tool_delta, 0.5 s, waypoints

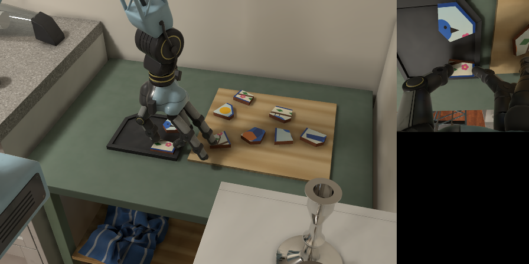R -105 768 912, -2 100 -1, 92 1 -39, 37, tips 0 -31 175, 30 115 165, 0 29 178, -30 115 165. Camera 1587, -2 63 77, 100 3 0

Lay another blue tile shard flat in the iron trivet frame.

R501500494500500499505t500498500i500510492m500502500r500509492
